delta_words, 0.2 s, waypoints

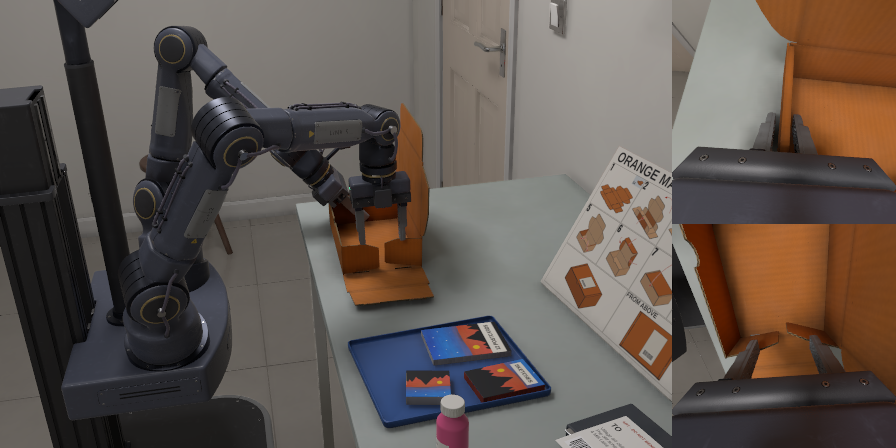R 51 660 1380, 2 100 0, 99 -2 11, 67. L 16 710 1605, 66 75 6, 11 -1 -99, 22. Base. Camera 733, -2 42 91, 100 6 0

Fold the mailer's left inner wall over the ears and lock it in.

R left 2 down 12 near 1 tipleft 1 open 3 L right 4 down 9 away 1 tipaway 1 B500500500
